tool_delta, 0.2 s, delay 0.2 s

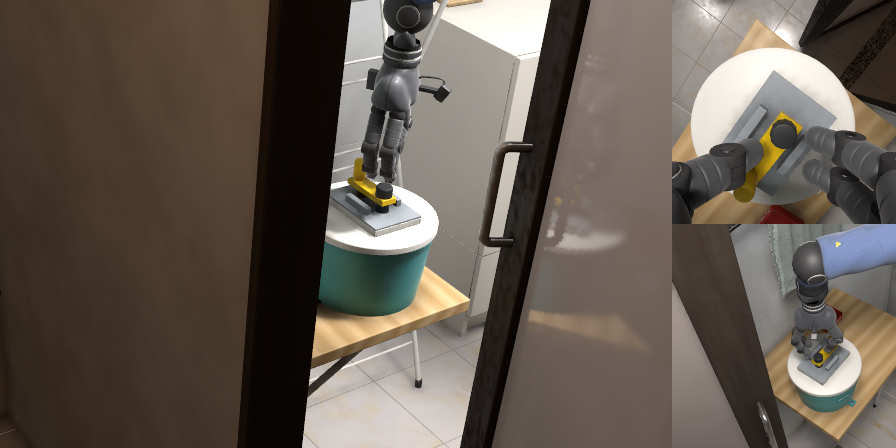R 167 827 1640, 0 100 0, -35 0 -94, 33, tips 0 -29 176, 15 27 178, -15 27 178. Base. Camera 1083, 5 50 86, 100 -10 0

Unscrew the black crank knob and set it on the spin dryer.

R502499537500500498501t500500500i500501500m500501500 B500500500
